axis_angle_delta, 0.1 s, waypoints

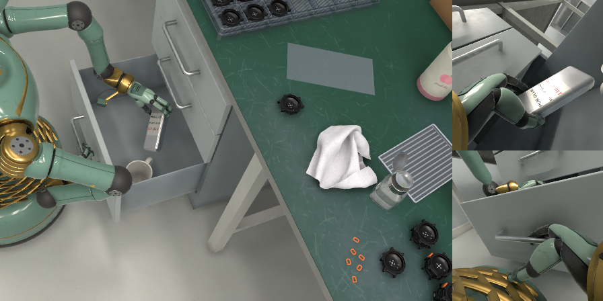R 206 -55 124, 0 84 -54, 100 1 1, 70, tips 13 -2 105, 18 81 105, 4 81 105. L 477 -34 170, 49 -41 -77, -51 58 -63, 52, tips 13 -7 105, 18 -71 105, 3 -72 105. Camera 83 -775 1509, 35 36 -86, 90 -39 20

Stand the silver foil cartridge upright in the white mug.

right position: 0.0 0.0 0.0; rotation: -0.86 0.46 0.22 0.6; gripper: 7.0; thumb: 0.0 0.0 0.1; index: 0.0 0.0 0.0; middle: 0.0 0.0 0.0
left position: -0.9 -2.5 1.7; rotation: 0.11 -0.65 -0.75 13.3; gripper: 3.8; thumb: 0.2 -2.5 -0.4; index: 0.0 1.8 -0.2; middle: 0.0 0.9 -0.1
